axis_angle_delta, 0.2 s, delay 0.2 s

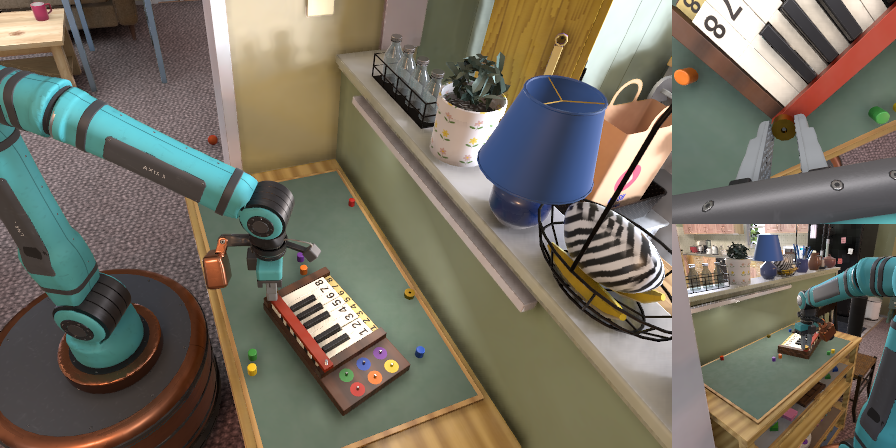R 523 66 77, 0 0 -100, 36 -93 0, 23. Camera 805 -502 863, -19 70 -68, 95 31 5

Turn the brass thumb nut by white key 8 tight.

position: 0.0 0.0 0.0; rotation: -0.02 0.00 -1.00 0.8; gripper: 3.3
